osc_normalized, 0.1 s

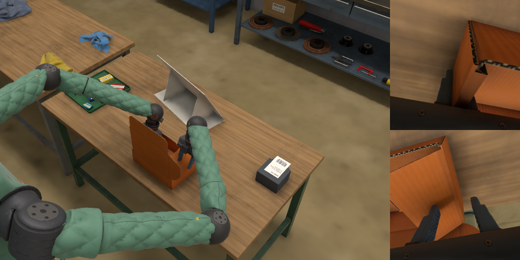R 790 -160 901, -30 9 -95, -9 -99 -6, 53. L 811 100 805, -31 2 -95, -7 -100 0, 9. Base. Camera -76 -874 2251, 56 42 -71, 61 -79 1

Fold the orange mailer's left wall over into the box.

[0.000, 0.006, -0.021, -0.021, 0.003, 0.010, -0.05, -0.002, 0.000, 0.002, 0.000, 0.000, 0.000, 0.98, 0.000, 0.000, 0.000]
